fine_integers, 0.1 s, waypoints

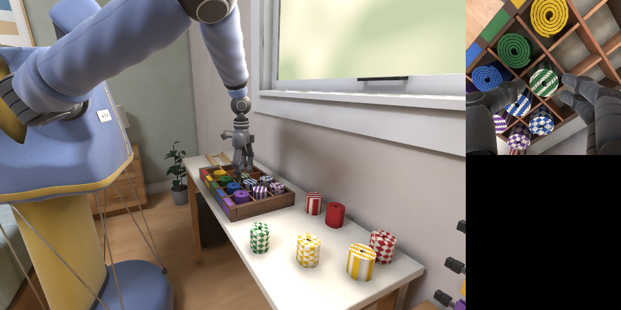R 661 -101 91, 0 0 -100, 49 87 0, 56, tips 0 -40 177, 15 39 178, -15 38 178. Base. Camera 530 -929 434, 11 94 -31, 99 -12 -3
66101,-10120,9066,7888,30386,26,5642,0,-4033,17667,1517,3868,17832,-1517,3848,17788,0,0,0

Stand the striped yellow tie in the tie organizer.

68951,-16794,11625,7891,30404,2,5670,0,-3990,17672,1517,3899,17833,-1517,3880,17790,-6,39,-1
